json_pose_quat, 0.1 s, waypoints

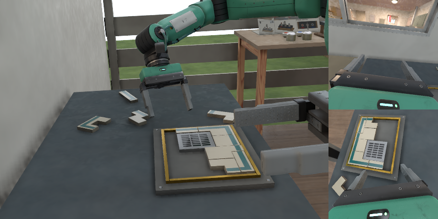R 564 -72 75, -23 53 -81, 92 39 0, 101. L 460 474 256, 100 4 -7, 4 -100 -7, 110. Base. Camera 539 797 414, 4 -93 -36, -100 -3 -5
{"right": {"position": [0.564, -0.072, 0.075], "rotation": [0.255, -0.526, -0.794, -0.167], "gripper": 0.101}, "left": {"position": [0.460, 0.474, 0.256], "rotation": [0.038, -0.732, 0.010, -0.680], "gripper": 0.110}, "base": [0.000, 0.000, 0.000]}

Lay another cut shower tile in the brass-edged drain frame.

{"right": {"position": [0.583, -0.096, 0.074], "rotation": [0.258, -0.502, -0.810, -0.162]}, "left": {"rotation": [0.039, -0.732, 0.010, -0.681]}}
